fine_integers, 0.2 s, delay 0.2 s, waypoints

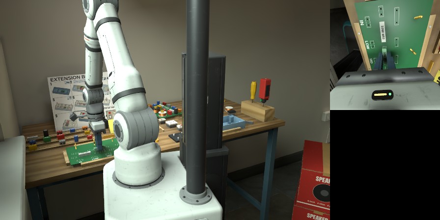R 185 -333 41, -1 1 -100, 22 -98 -1, 11. Base. Camera 142 766 544, -21 -93 -31, -97 23 -2
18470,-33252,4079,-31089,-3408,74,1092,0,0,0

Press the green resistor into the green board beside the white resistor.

18466,-33261,2492,-31175,-3351,71,0,85,0,1
